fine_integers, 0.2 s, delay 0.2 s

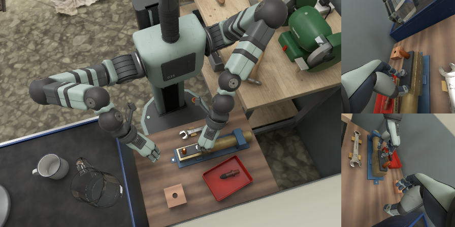R 411 -224 139, 0 -1 -100, 81 59 0, 52, tips 13 7 105, 18 72 105, 4 72 106, -10 72 102. L 450 -31 90, 0 0 -100, -68 73 0, 15, tips 14 -20 105, 13 -58 105, 6 -36 59, -8 -34 52. Base. Camera 664 -186 937, -40 9 -91, 35 93 -6
41126,-22437,13886,14142,27970,-56,5229,1273,700,10451,1763,7185,10546,351,7194,10579,-1039,7201,10226,45032,-3094,8980,11468,-29198,1,1458,1379,-1992,10454,1285,-5823,10489,568,-3597,5885,-840,-3377,5233,0,0,0

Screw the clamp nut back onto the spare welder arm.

41085,-22571,13870,14145,27975,-30,5290,1291,708,10453,1763,7234,10539,356,7164,10578,-1037,7182,10225,44007,-6289,8919,11431,-29199,-33,1338,1331,-2010,10455,1312,-5664,10549,567,-3609,6079,-841,-3335,5450,22,-2,-2
